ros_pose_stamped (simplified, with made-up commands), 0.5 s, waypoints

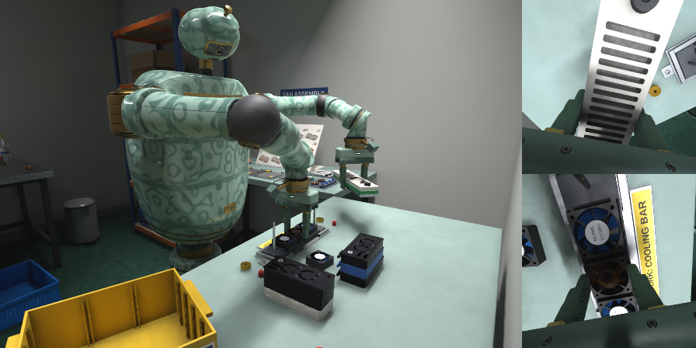R 356 33 839, 0 1 -100, -99 15 0, 49. L 448 274 927, 1 -1 -100, -81 -59 0, 56. Base. Camera 671 -682 1179, -50 84 -22, 86 51 -1
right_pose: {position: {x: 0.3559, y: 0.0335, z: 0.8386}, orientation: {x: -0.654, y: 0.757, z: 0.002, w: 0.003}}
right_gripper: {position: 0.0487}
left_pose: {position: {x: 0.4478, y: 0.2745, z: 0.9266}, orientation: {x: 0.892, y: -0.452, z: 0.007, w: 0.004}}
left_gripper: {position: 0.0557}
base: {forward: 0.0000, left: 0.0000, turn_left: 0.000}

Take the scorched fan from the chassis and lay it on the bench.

right_pose: {position: {x: 0.3554, y: 0.0339, z: 0.8849}, orientation: {x: -0.654, y: 0.757, z: 0.001, w: 0.003}}
right_gripper: {position: 0.0362}
left_pose: {position: {x: 0.4476, y: 0.2743, z: 0.9277}, orientation: {x: 0.892, y: -0.453, z: 0.007, w: 0.003}}
left_gripper: {position: 0.0421}
base: {forward: 0.0002, left: -0.0002, turn_left: 0.000}
